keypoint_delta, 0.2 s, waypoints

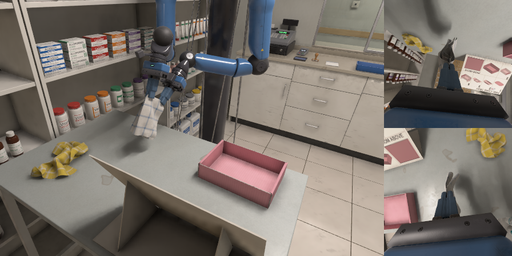R -144 373 891, -19 90 -40, -84 6 53, 3. L -105 422 946, -45 62 -65, 85 5 -53, 2. Base. Camera 1439, 2 50 87, 100 -4 0

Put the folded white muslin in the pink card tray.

R500500500496500502503500497 L500500500533502479466498522 B500500500
